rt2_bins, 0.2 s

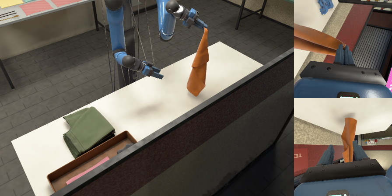R 467 -200 268, 49 70 -52, -85 51 -12, 60. L 570 59 531, 74 50 -46, 38 26 89, 6. Base. Camera 1312 -1109 1246, -52 50 -69, 69 72 0

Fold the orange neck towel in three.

0 120 138 138 149 124 118 93 127 130 141 132 122 135 235 128 128 128
